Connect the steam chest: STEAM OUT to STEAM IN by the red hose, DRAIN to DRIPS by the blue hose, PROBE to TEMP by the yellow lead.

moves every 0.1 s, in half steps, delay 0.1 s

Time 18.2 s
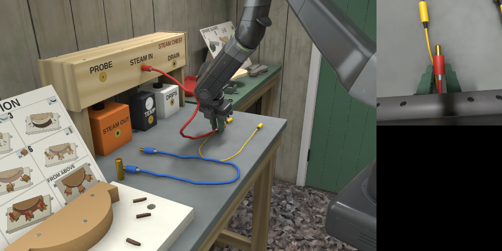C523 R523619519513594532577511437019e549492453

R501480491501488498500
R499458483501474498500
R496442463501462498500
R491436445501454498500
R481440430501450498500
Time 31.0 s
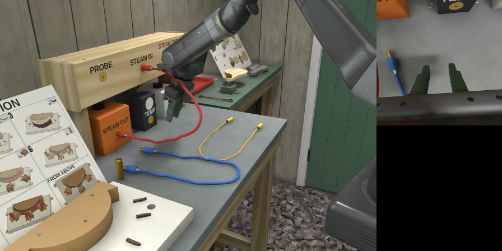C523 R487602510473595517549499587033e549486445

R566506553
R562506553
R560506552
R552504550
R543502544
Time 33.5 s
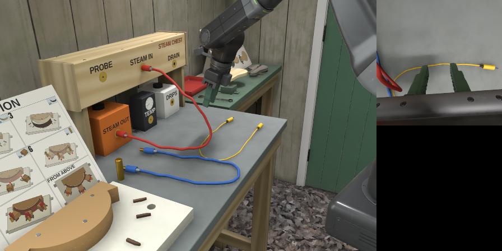C523 R515590512473595514545500589038e566474446

R507450402498492499500
R486464399499494502500
R465480398500494504500
R445498404500494507500
R430510414500494507500
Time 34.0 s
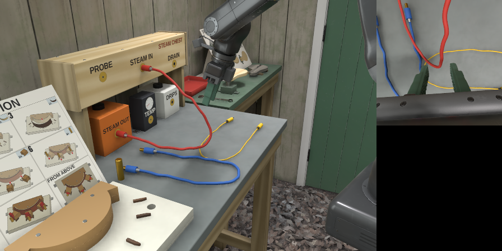C523 R510581483470594512539501592038e573462425

R421522425498494508500
R417528432497496510500
R414534437498496511500
R411538442497496512500
R410542449496496511500
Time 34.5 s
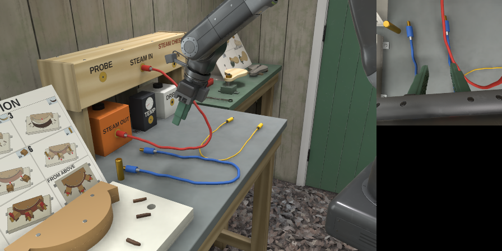C523 R489588465463592510535504593038e563466420

R411546454496496511500
R420548462497496510500
R431548471498496508500
R450542482496498507500
R469532493
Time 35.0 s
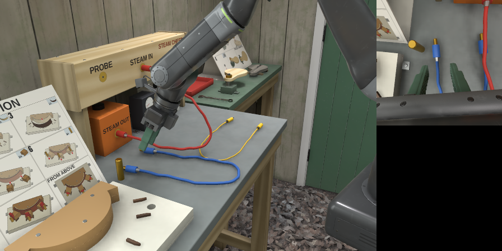C523 R467601454455589505532510594038e545477418

R487516499
R498504499
hold
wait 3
R503498502
hold
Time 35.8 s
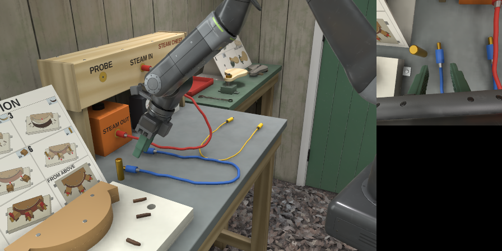C523 R464605454454589504531511594038e541481419

hold
R502498501
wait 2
R490524501502500501494
R476550502
R470558503499500502500
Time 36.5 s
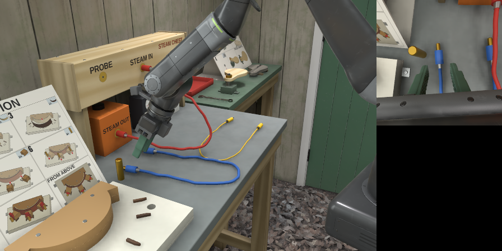C523 R463607455454589505531511594038e539482420

R475548504
R485532502
R493518500
hold
hold
